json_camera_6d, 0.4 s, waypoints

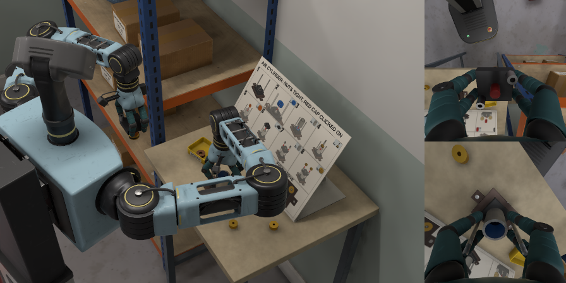R 31 103 1605, -1 72 69, -97 -19 18, 38, tips 19 -28 131, 19 27 131, -19 27 131, -19 -28 130. L -228 -53 1582, -1 72 69, -50 -60 62, 52, tips 19 33 131, 19 -35 131, -19 -34 131, -19 34 131. Base. Camera 1255, 1 -72 -69
{"right": {"position": [0.031, 0.103, 1.605], "rotation": [-0.259, 0.665, -0.700, -0.966, -0.186, 0.180], "gripper": 0.038, "thumb": [0.019, -0.028, 0.131], "index": [0.019, 0.027, 0.131], "middle": [-0.019, 0.027, 0.131], "ring": [-0.019, -0.028, 0.130]}, "left": {"position": [-0.228, -0.053, 1.582], "rotation": [-0.867, 0.338, -0.366, -0.499, -0.602, 0.624], "gripper": 0.052, "thumb": [0.019, 0.033, 0.131], "index": [0.019, -0.035, 0.131], "middle": [-0.019, -0.034, 0.131], "ring": [-0.019, 0.034, 0.131]}, "base": [0.000, 0.000, 0.000]}

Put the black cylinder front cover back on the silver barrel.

{"right": {"position": [0.031, 0.074, 1.576], "rotation": [-0.251, 0.667, -0.702, -0.968, -0.180, 0.174], "gripper": 0.038, "thumb": [0.019, -0.027, 0.131], "index": [0.019, 0.026, 0.131], "middle": [-0.019, 0.026, 0.131], "ring": [-0.019, -0.026, 0.130]}, "left": {"position": [-0.190, -0.045, 1.572], "rotation": [-0.867, 0.339, -0.366, -0.499, -0.601, 0.624], "gripper": 0.037, "thumb": [0.019, 0.018, 0.128], "index": [0.019, -0.010, 0.125], "middle": [-0.019, -0.010, 0.124], "ring": [-0.019, 0.010, 0.125]}, "base": [0.000, 0.000, 0.000]}
